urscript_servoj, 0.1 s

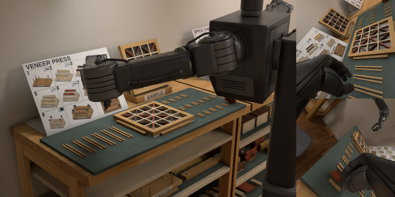R joints -15 99 -51 82 6 52 19, 271 -517 38, 24 4 -97, 26 96 10, 2, tips 12 32 105, 18 46 104, 4 46 104, -8 33 56, -18 33 51. L joints 77 48 -89 103 84 -47 -7, 519 107 164, 0 0 -100, -49 87 0, 13, tips 13 -27 105, 20 -52 106, 5 -52 105, -8 -34 56, -18 -33 50. Torso joints 831. Base. Camera -320 1216 705, 48 -80 -35, -86 -51 0
servoj([-0.2649, 1.7234, -0.8842, 1.4301, 0.1125, 0.9128, 0.3380]) # right
rq_move(249) # right
set_thumb([0.012, 0.032, 0.105]) # right
set_index([0.018, 0.046, 0.104]) # right
set_middle([0.004, 0.046, 0.104]) # right
set_ring([-0.008, 0.033, 0.056]) # right
set_little([-0.018, 0.033, 0.051]) # right
servoj([1.3381, 0.8393, -1.5495, 1.7900, 1.4601, -0.8138, -0.1288]) # left
rq_move(215) # left
set_thumb([0.013, -0.027, 0.105]) # left
set_index([0.020, -0.052, 0.106]) # left
set_middle([0.005, -0.052, 0.105]) # left
set_ring([-0.008, -0.034, 0.056]) # left
set_little([-0.018, -0.033, 0.050]) # left
set_torso([0.831])
set_base([0.000, 0.000, 0.0000])

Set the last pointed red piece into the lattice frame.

servoj([-0.2499, 1.7979, -0.8905, 1.5245, 0.1160, 0.9016, 0.3170]) # right
rq_move(255) # right
set_thumb([0.012, 0.040, 0.102]) # right
set_index([0.017, 0.043, 0.103]) # right
set_middle([0.003, 0.043, 0.102]) # right
set_ring([-0.009, 0.033, 0.056]) # right
rq_move(214) # left
set_ring([-0.008, -0.034, 0.055]) # left
set_base([0.000, 0.000, -0.0003])
